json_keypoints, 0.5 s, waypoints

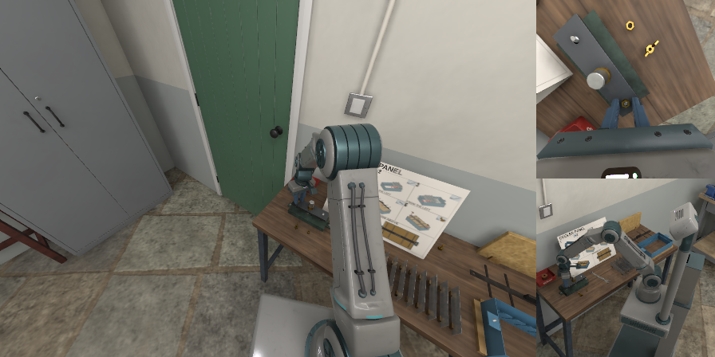R 573 131 71, 0 0 -100, -57 82 0, 22. Base. Camera 5 166 710, 72 14 -67, 19 -98 0
{"arm": {"points": [573.7, 130.8, 191.1, 585.6, 114.1, 71.0, 561.3, 148.6, 71.2]}, "base": [0.0, 0.0, 0.000]}

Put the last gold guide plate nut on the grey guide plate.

{"arm": {"points": [573.6, 131.0, 191.0, 594.1, 128.3, 71.0, 552.2, 133.8, 71.1]}, "base": [0.1, 0.0, 0.001]}
